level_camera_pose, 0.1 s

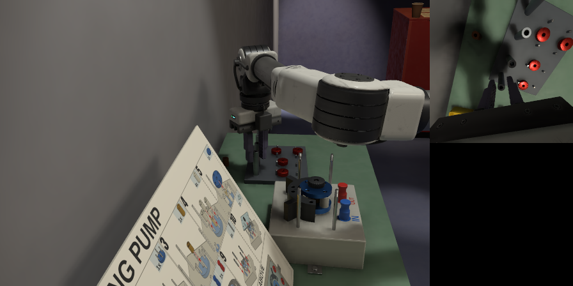R 77 434 910, 0 100 0, 90 0 44, 25. Base. Camera 1348, -2 40 92, 100 5 0
R519608478500600500590500544025 B500500500

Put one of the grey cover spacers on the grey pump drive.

R519608478500600500590500544000
